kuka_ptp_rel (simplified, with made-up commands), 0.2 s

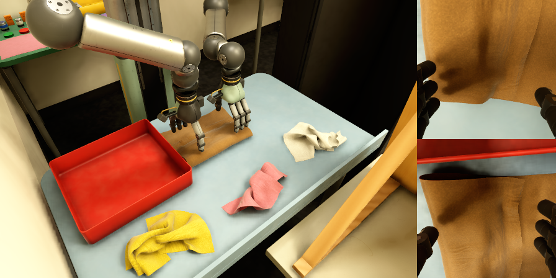R joints 63 24 -108 95 -63 -28 -21, 392 -96 62, 1 -1 -100, -100 0 -1, 108, tips 0 -64 145, 23 62 146, 0 62 146, -23 62 146. L joints -1 4 -38 96 41 -94 -2, 393 72 60, 0 1 -100, -100 -1 0, 108, tips 0 64 145, 23 -62 147, 0 -62 147, -23 -61 147. Torso joints 917. Base. Camera 974 -440 714, -58 41 -70, 60 80 -2

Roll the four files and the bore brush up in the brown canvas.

R: PTP_REL {A1 -0.74, A2 -0.09, A3 -0.30, A4 -0.92, A5 1.06, A6 -0.02, A7 -0.98}
R: GRIP(107.8)
L: PTP_REL {A1 -0.57, A2 -0.82, A3 0.89, A4 -1.18, A5 -0.39, A6 1.08, A7 -0.58}
